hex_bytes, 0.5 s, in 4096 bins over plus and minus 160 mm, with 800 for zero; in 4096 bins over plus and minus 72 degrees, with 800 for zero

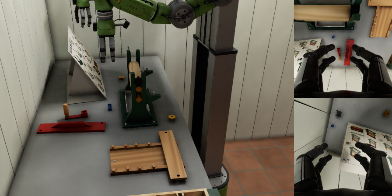R -362 488 1751, -7 100 3, 48 6 -87, 70, tips 18 -46 147, 18 40 147, -18 39 147, -18 -40 147. L -160 466 1184, 0 100 -1, 10 -1 -100, 42, tips 19 29 146, 18 -29 146, -18 -29 146, -18 28 147. Base. Camera 763, -1 49 87, 100 1 0

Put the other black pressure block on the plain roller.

ABF752CB48547FDD46A9C80088A7F480075C7E180075C7E18008AE7E1800800800800800800AB8800800800800800800800800800800800800800800800
